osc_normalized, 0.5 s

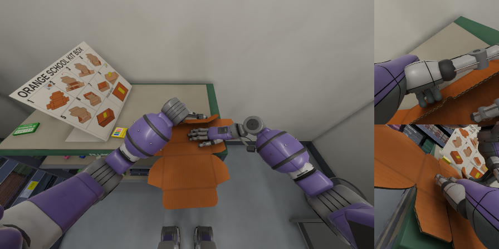R 417 -102 850, 6 25 -97, 14 96 26, 30, tips 55 104 74, 27 144 96, 4 154 101, -17 145 97. L 518 27 914, 8 -1 -100, -100 -6 -8, 9, tips 120 -12 55, 20 -34 107, 5 -37 105, -10 -36 102. Base. Head 0 52. Camera 122 0 1384, 62 0 -79, 0 -100 0

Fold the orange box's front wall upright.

[0.000, 0.000, 0.000, 0.000, 0.000, 0.000, 0.68, 0.000, 0.000, 0.000, -0.001, -0.006, 0.008, 0.000, 0.000, 0.000, 0.000, 0.000, 0.000, 0.038, 0.001, 0.034, 0.000, 0.000, 0.000, 0.79, 0.000, 0.000, 0.000, -0.001, -0.026, 0.016, 0.000, 0.000, 0.000, 0.000, 0.000, 0.000, 0.000, 0.000, 0.000, 0.000, 0.000]
